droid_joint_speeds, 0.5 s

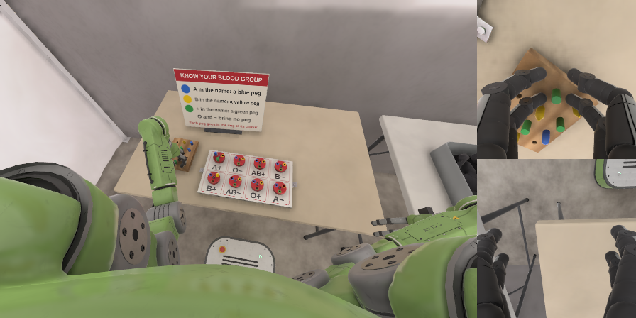R joints 60 -27 79 56 127 139 -23, 270 -527 110, 0 0 -100, 1 100 0, 126, tips 18 -74 147, 18 74 147, -18 74 147, -18 -74 147. L joints 25 -6 34 82 124 142 45, 437 362 44, 0 0 -100, -58 81 0, 24, tips 18 20 146, 18 -20 147, -18 -20 147, -18 20 147. Torso joints 736. Base. Camera 97 10 767, 49 8 -87, 16 -99 0

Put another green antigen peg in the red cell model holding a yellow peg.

[0.00, 0.00, 0.00, 0.00, 0.00, 0.00, 0.00, 0.00, 0.000, 0.000, 0.000, 0.000, 0.000, 0.000, 0.000, 0.000, 0.000, 0.000, 0.000, 0.000, 0.00, 0.00, -0.02, 0.01, 0.02, -0.03, 0.02, 0.87, 0.000, -0.007, -0.002, 0.000, 0.009, 0.000, 0.000, 0.011, -0.001, 0.000, -0.010, 0.001, 0.000, 0.000, 0.000, 0.000]
